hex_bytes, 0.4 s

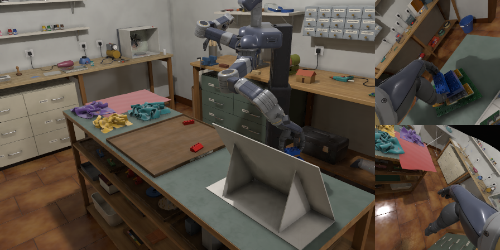R 170 396 2349, 0 100 0, -99 0 13, 96, tips 15 -12 123, 21 106 124, 4 106 125, -13 107 122, -28 104 102. L 376 581 1078, 0 100 0, -97 0 -26, 58, tips 15 -11 124, 24 -83 126, 7 -84 125, -10 -42 56, -22 -42 51. Base. Camera 707, -2 39 92, 100 5 0

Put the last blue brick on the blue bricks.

7FF7FC7FF8008008000008008008008008008008008008008008008008008008007D880B8538047FE7E18CF800800800800800800800800800800800800800800800800800800
